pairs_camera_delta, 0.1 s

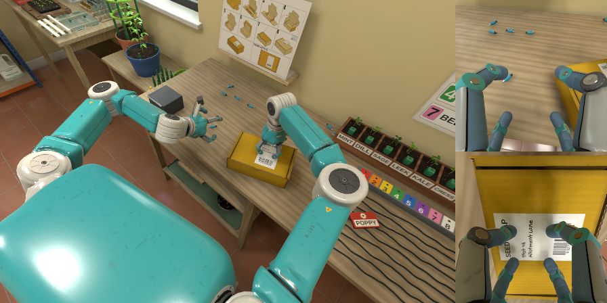R 156 -10 825, -1 58 81, -92 30 -23, 53, tips 0 -33 123, 33 0 123, 0 33 123, -32 0 123. L -66 -100 802, 45 -17 88, 83 -29 -48, 80, tips 0 47 123, 46 0 123, 0 -47 123, -47 0 123. Base. Camera 733, 3 -61 -79

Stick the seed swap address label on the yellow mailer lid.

R: position x=-4 y=+10 z=-4 rotation rx=+0.0 ry=-0.1 rz=+0.1 grip=+1 thumb thumb_x=+0 thumb_y=-1 thumb_z=+0 index index_x=+0 index_y=+0 index_z=+0 middle middle_x=+0 middle_y=+0 middle_z=+0 ring ring_x=+0 ring_y=+0 ring_z=+0 | L: position x=+0 y=+0 z=+0 grip=+1 thumb thumb_x=+0 thumb_y=+0 thumb_z=+0 index index_x=+0 index_y=+0 index_z=+0 middle middle_x=+0 middle_y=+0 middle_z=+0 ring ring_x=+0 ring_y=+0 ring_z=+0 | base forward=+0 left=+0 turn_left=+0.0
